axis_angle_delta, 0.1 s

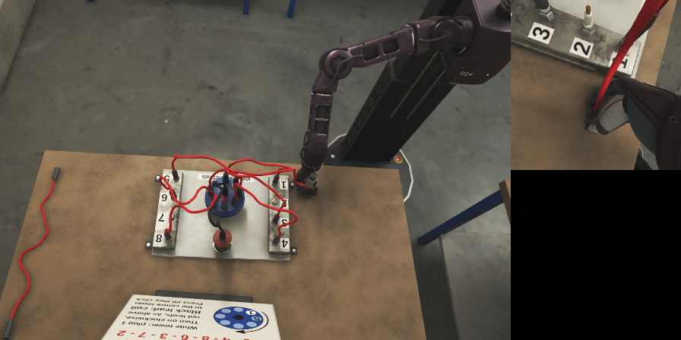R 399 -466 847, 38 55 -74, -17 -75 -64, 30, tips 13 18 104, 20 61 106, 5 60 105, -8 33 55, -18 33 50. Base. Camera 928 -756 2069, -44 7 -90, -1 100 8

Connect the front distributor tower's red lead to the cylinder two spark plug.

position: -0.1 0.0 0.1; gripper: 3.0; thumb: 0.0 0.0 0.0; middle: 0.0 0.1 0.0; little: 0.0 0.0 -0.1
base: 0.0 0.0 0.0
